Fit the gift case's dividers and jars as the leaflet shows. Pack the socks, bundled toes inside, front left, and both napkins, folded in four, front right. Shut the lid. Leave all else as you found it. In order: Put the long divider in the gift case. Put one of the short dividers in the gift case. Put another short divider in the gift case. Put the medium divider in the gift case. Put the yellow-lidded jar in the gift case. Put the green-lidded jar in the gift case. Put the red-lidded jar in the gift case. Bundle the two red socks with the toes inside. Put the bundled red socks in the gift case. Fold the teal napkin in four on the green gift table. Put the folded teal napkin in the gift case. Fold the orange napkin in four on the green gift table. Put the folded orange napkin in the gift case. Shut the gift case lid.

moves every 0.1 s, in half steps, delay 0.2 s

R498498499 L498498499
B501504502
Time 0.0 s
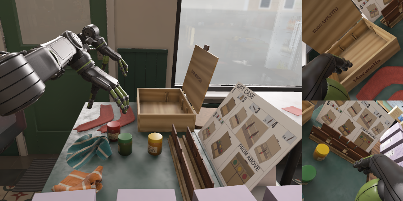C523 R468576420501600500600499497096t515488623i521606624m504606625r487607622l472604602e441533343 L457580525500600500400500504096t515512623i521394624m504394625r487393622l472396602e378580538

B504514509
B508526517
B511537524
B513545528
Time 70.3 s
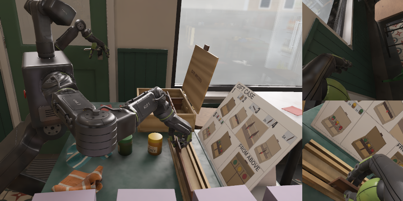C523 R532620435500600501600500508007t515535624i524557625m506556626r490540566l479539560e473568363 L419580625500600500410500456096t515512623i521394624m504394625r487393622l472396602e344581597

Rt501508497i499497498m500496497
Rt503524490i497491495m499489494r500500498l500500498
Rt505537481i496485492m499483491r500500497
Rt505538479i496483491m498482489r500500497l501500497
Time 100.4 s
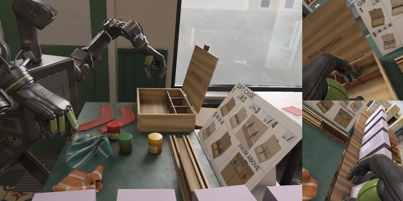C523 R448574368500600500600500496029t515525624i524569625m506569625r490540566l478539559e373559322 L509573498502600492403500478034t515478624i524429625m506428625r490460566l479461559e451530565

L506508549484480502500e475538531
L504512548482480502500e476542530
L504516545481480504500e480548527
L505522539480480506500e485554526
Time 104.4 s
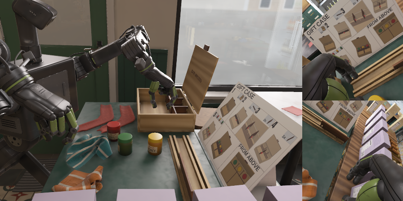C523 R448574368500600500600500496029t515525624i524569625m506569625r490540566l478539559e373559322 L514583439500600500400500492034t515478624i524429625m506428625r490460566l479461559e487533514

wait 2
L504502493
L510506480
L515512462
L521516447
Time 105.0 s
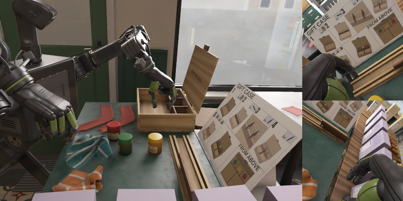C523 R448574368500600500600500496029t515525624i524569625m506569625r490540566l478539559e373559322 L514583438500600500400500492034t515478624i524429625m506428625r490460566l479461559e487533514

L528518435
L531520430
L531522427
L531522427
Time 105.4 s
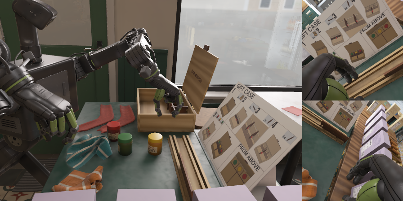C523 R448574368500600500600500496029t515525624i524569625m506569625r490540566l478539559e373559322 L519586426500600500400500492034t515478624i524429625m506428625r490460566l479461559e489535502

L531522427e490522420
L530524429e486524419
L527530436e488536427
L526540450e494552439
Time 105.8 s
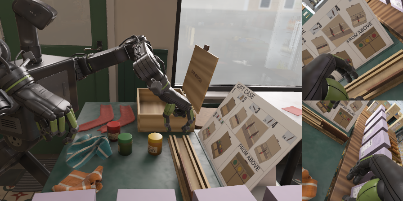C523 R448574368500600500600500496029t515525624i524569625m506569625r490540566l478539559e373559322 L526592410499600500400499492034t515478624i524429625m506428625r490460566l479461559e489540484

L522552466e501564458
L516556479e504566472
L511544490e504552483
L505528496e502534489
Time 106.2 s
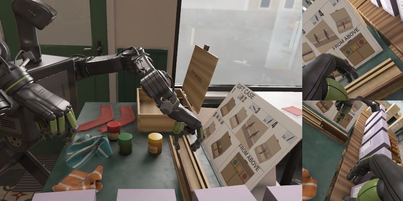C523 R448574368500600500600500496029t515525624i524569625m506569625r490540566l478539559e373559322 L532601397499600500400499492034t515478624i524429625m506428625r490460566l479461559e487551471

L501512498
hold
hold
hold
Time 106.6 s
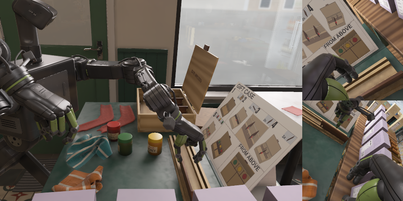C523 R448574368500600500600500496029t515525624i524569625m506569625r490540566l478539559e373558322 L534608395500600500400500492034t515478624i524429625m506428625r490460566l479461559e488559469

hold
L499496504
hold
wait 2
L496500502t500495500i500504500m500505500
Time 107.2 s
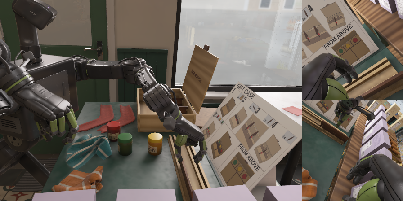C523 R448574368500600500600500496029t515525624i524569625m506569625r490540566l478539559e373559322 L534608396500600500400500492034t515478624i524429625m506428625r490460566l479461559e488559469

L494506501
L494512501t500498500i499500500m500501500
L492518497t500491498i499504499m500504498r500500499l500500499
L492522497t500499500i500499500m500501500r499500500l500500501e500526493
L494524498t500494498i500503499m500504499r500500499l500500499e501528496
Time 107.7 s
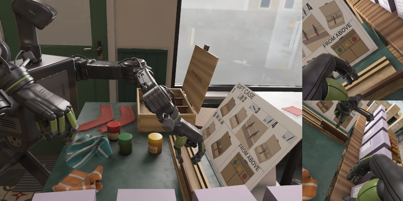C523 R448574368500600500600500496029t515525624i524569625m506569625r490540566l478539559e373559322 L533610395500600500400500492027t515474624i524432625m506432625r490460566l479461559e488560469

L496524502t501489497i500506499m500506498r500500497l500500498e502524494
L498524503t500500501i500499500m501500500r501500500l500500501e501520498
L498524503t499507502i500498501m500497501r500500501e500514500
L499520502m500496502
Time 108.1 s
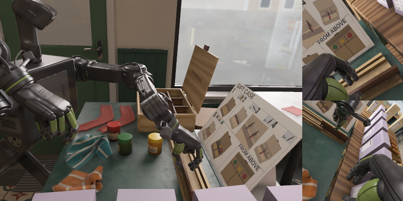C523 R448574368500600500600500496029t515525624i524569625m506569625r490540566l478539559e373559322 L532615394500600500400500492015t516466622i523436624m506437624r490460565l479461558e488565468

L499514502
L499508502
hold
hold
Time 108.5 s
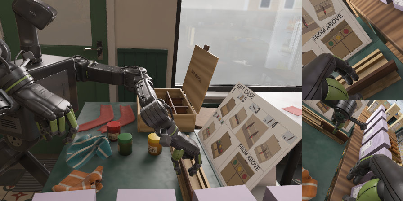C523 R448574368500600500600500496029t515525624i524569625m506569625r490540566l478539559e373559322 L532620394500600500400500492024t515472624i523433625m506434625r490460566l479461560e488568468

hold
L499500502t501494500i500504500m500505500
L501502503
Lt500495500i500504500m500505500
Lt500496500i500504500m500505500
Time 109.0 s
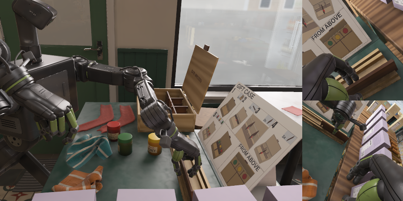C523 R448574368500600500600500496029t515525624i524569625m506569625r490540566l478539559e373559322 L532621394500600500400500492019t515470624i523436625m506437626r490460566l479461560e488568468

Lt500496500i500504500m500505500
Lt500496500i500504500m500506500
Lt500496500i500505500m500501499
Lt500496500i500505500m500500499
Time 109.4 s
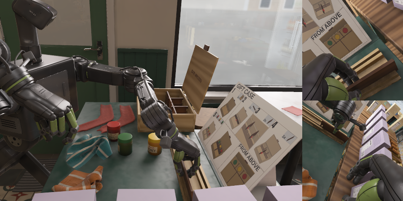C523 R448574368500600500600500496029t515525624i524569625m506569625r490540566l478539559e373559322 L532622395500600500400500492008t515464624i523441625m506442626r490460566l479461560e488568468

Lt500495500i500503500
Lt500493497i499504498m500505498l500500499
Lt502478490i498511495m499513494r500499498l500500497
Lt505466481i496518491m498518490r500500497l501500497
Lt505464479i496519491m498519490r500500497
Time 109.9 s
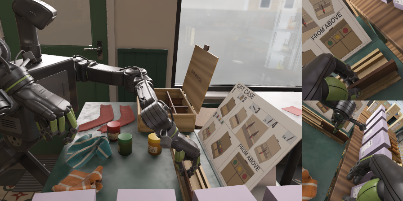C523 R448574368500600500600500496029t515525624i524569625m506569625r490540566l478539559e373559322 L532621395500600500400500492003t515461625i524443626m506442625r490460566l479461560e488568468

L496496502i497519491r500500497l501499497
Lr500500497
Lr500500497l500500498
Lr500500497l500500498
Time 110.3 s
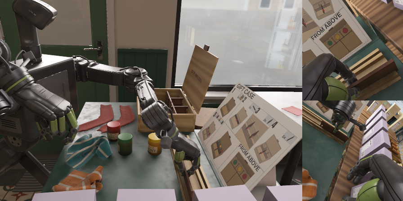C523 R448574368500600500600500496029t515525624i524569625m506569625r490540566l478539559e373559322 L532622394500600500400500492000t515459624i521444625m508444625r490460562l479461556e488568468

hold
L496486499r500499497l500499498
L494472501
L493454503
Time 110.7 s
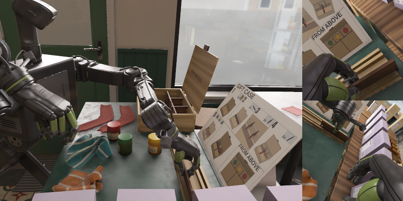C523 R448574368500600500600500496029t515525624i524569625m506569625r490540566l478539559e373559322 L532622395500600500400500492000t516459624i524445625m508444625r490460559l479460553e488568469

L494440506501502503500r499499499l500499499
L493428510501506503500
L495422516501508506500t505466480m496520488r500498499
L496422521500512507500e504458524
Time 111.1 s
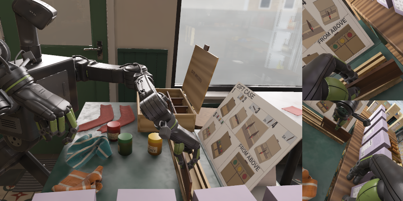C523 R448574368500600500600500496029t515525624i524569625m506569625r490540566l478539559e373559322 L531613395500600500400500493000t515459623i524445625m508444625r490459557l478459552e488564469

L495432530500514507500e507458533
L491452547499518504500
L490474563501522503500
L490490574500524500500
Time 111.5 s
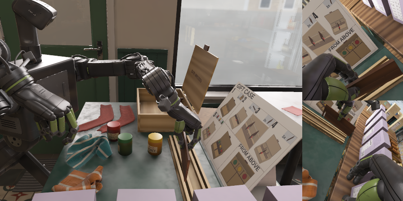C523 R448574368500600500600500496029t515525624i524569625m506569625r490540566l478539559e373559322 L530597399495600501400495501000t515459623i524445625m508444625r490457556l478458551e490555475

L488496581500524500500
L487498582501524503500
L486496579501524503500
L486498579502526501500
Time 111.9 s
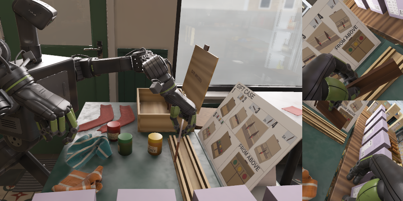C523 R448574368500600500600500496029t515525624i524569625m506569625r490540566l478539559e373559322 L528594414495600502402495519000t515459623i524445625m508444625r490457556l478458551e495555495

L486498579502526501500t506466480e494506589
L488498581502524501500e488506592
L487496582500524500500e483510589
L487498582499526502500e478514586
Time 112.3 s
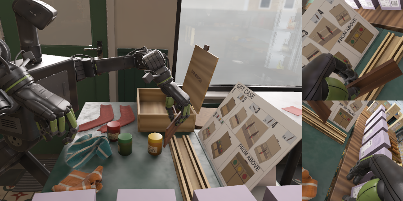C523 R448574368500600500600500496029t515525624i524569625m506569625r490540566l478539559e373559322 L525594432495600503407494537000t515459623i524445625m508444625r490457556l478458551e495557515

L488498581501526503500e474514581
L486498579502524501500e469512577
L486496579500524500500e462512580
L488496581499526502500
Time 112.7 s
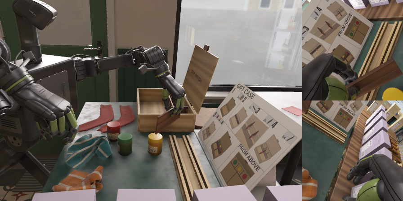C523 R448574368500600500600500496029t515525624i524569625m506569625r490540566l478539559e373559322 L523594449495600505416493555000t516459623i524445625m508444625r490457556l478458551e490560535

L488498581502526501500
L486500579502526501500
L486498579502526501500
L486496579502524501500
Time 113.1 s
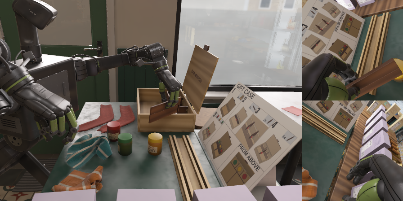C523 R448574368500600500600500496029t515525624i524569625m506569625r490540566l478539559e372559322 L520594467496600506428493570000t516459623i524445625m508444625r490457556l478458551e481563551

L486498579501524503500
L486498579500526500500
L488498581500526500500
L488498581502526501500t507466481m497521488
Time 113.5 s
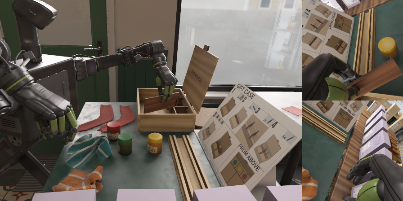C523 R448574368500600500600500496029t515525624i524569625m506569625r490540566l478539559e372559322 L517593484496600507443492582000t516459623i524445625m508444625r490457556l478458551e470566564

L486498579502526501500
L488498578502526501500
L488500578502526501500m499519489
L490504574502526501500
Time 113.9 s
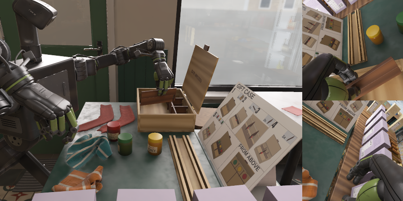C523 R448574368500600500600500496029t515525624i524569625m506569625r490540566l478539559e372559322 L515593502498600508460492591000t516459623i524445625m506445625r490457556l478458551e459567572

L490508570502526501500
L490514563500524500500m500517490
L493518555500522500500
L495514537502518501500
